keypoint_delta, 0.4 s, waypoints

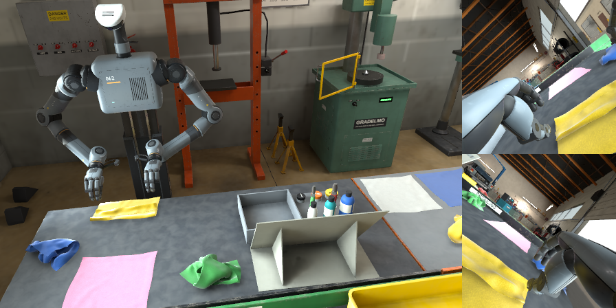R -619 878 1180, 6 82 -57, 11 -57 -81, 37, tips 17 20 124, 26 73 125, 6 73 124, -13 40 67. L -390 874 1225, 7 82 -57, -11 57 81, 36, tips 17 -20 123, 26 -73 124, 6 -73 124, -13 -40 67. Base. Camera 1782, -2 50 87, 100 4 0

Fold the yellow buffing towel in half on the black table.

R502498478494514546497528528t500498500i500503500m500503501r500500500 L500498473494516549497529528t500503500i500497500m500497500r500500500 B500500500
